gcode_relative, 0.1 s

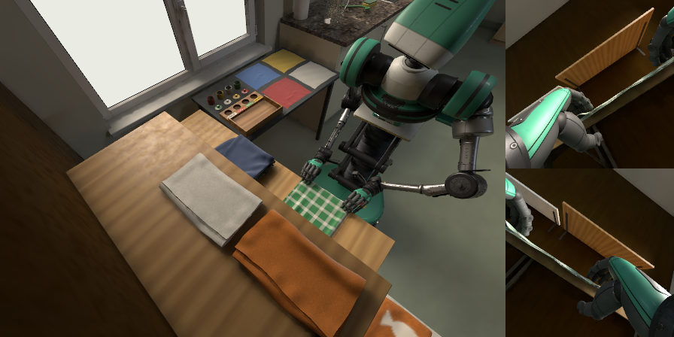R 464 -108 -12, 89 14 -44, 43 7 90, 49, tips 15 15 125, 21 79 125, 4 79 125, -13 79 122, -27 81 109. L 467 88 -13, 89 -14 -43, -42 6 -90, 50, tips 15 -15 124, 21 -79 125, 4 -80 125, -12 -79 122, -28 -81 110. Base. Camera 1042 139 949, -39 -43 -81, -69 72 -6

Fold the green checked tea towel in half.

T1 G91 G1 X0.0 Y0.0 Z-1.3 A0.0 B0.0 C0.0 S49.5
T2 G91 G1 X-0.2 Y-0.4 Z-1.1 A0.0 B0.0 C0.0 S50.0
